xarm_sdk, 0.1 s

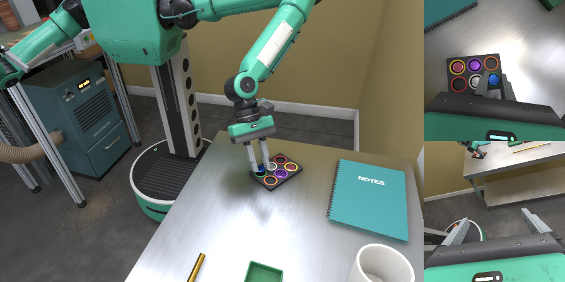R 573 -84 267, -2 77 -64, 100 0 -3, 110. L 490 614 36, 41 35 -84, 66 -75 0, 24. Camera 1021 745 542, -71 -35 -61, -37 92 -10
right.set_servo_cartesian([572.7, -84.2, 267.5, -177.1, -50.3, 88.0])
right.set_gripper_position(850)
left.set_servo_cartesian([489.9, 614.4, 36.2, 179.8, -32.6, 41.2])
left.set_gripper_position(183)

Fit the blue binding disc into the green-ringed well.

right.set_servo_cartesian([572.6, -83.9, 267.5, -177.2, -50.4, 88.1])
left.set_servo_cartesian([490.3, 614.7, 32.8, 179.8, -32.5, 41.2])
left.set_gripper_position(0)
